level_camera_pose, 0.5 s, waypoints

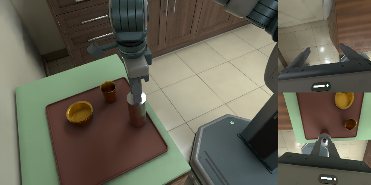R -29 443 356, 0 100 0, -25 0 97, 27. L 139 456 -401, 0 100 0, -41 0 91, 128. Base. Camera 1326, -3 77 63, 100 4 0
R493611339500600500475500597027 L535614150500600500459500591128 B500500500

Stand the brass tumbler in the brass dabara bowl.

R492606340500600500475500597027
